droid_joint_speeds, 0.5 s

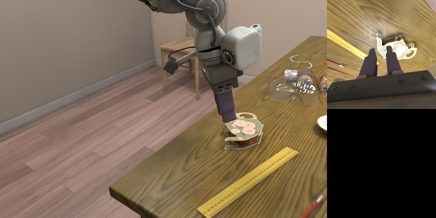R joints 28 74 -8 41 10 54 -6, 656 -369 92, 18 -10 -98, 47 88 0, 24. Torso joints 72. Camera 261 -762 391, 46 76 -46, 83 -55 -8

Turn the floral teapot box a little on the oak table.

[0.02, 0.19, 0.01, -0.10, 0.00, -0.09, 0.00, 0.75, 0.000]
